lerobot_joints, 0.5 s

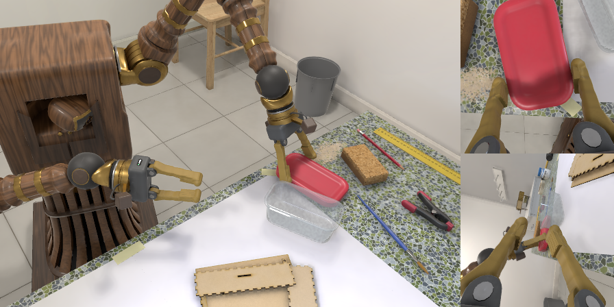R joints 76 1 111 83 46 24 -66, 528 247 855, 40 91 -6, -2 -6 -100, 30. L joints 167 26 -21 106 137 27 35, 454 516 779, 39 26 -88, 55 -84 0, 94. Torso joints 87. Camera 1090 112 1455, -70 26 -66, 31 95 5
{"right_j1.pos": 76.3, "right_j2.pos": 0.6, "right_j3.pos": 111.3, "right_j4.pos": 82.7, "right_j5.pos": 46.0, "right_j6.pos": 24.2, "right_j7.pos": -65.7, "right_grip.pos": 30, "left_j1.pos": 167.2, "left_j2.pos": 26.3, "left_j3.pos": -21.4, "left_j4.pos": 106.5, "left_j5.pos": 136.7, "left_j6.pos": 27.1, "left_j7.pos": 35.1, "left_grip.pos": 94, "t1.pos": 87.2}

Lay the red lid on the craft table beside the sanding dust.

{"right_j1.pos": 76.3, "right_j2.pos": 0.6, "right_j3.pos": 111.3, "right_j4.pos": 82.8, "right_j5.pos": 46.0, "right_j6.pos": 24.2, "right_j7.pos": -65.7, "right_grip.pos": 30, "left_j1.pos": 166.7, "left_j2.pos": 26.4, "left_j3.pos": -21.4, "left_j4.pos": 106.7, "left_j5.pos": 136.6, "left_j6.pos": 26.9, "left_j7.pos": 35.2, "left_grip.pos": 100, "t1.pos": 87.0}
